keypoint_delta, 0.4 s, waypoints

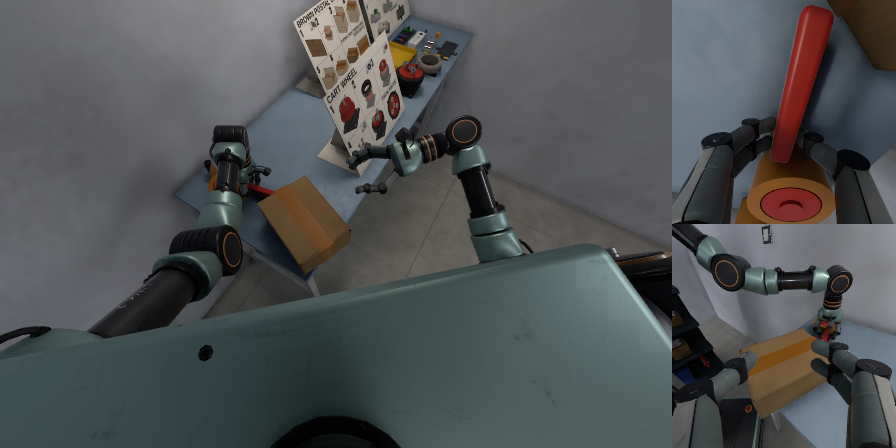R 52 457 348, -92 34 -18, -19 0 98, 59, tips 0 -39 146, 12 37 147, -12 38 147. L -292 681 464, -11 99 4, -18 2 -98, 17, tips 0 17 145, 12 -15 146, -12 -18 146. Base. Camera 716, 0 90 43, 100 0 0

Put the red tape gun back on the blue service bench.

R500500500499500504500500496t500500500i500500500 L498500500503500514497501485t500482492i500507497m500519492 B500500500
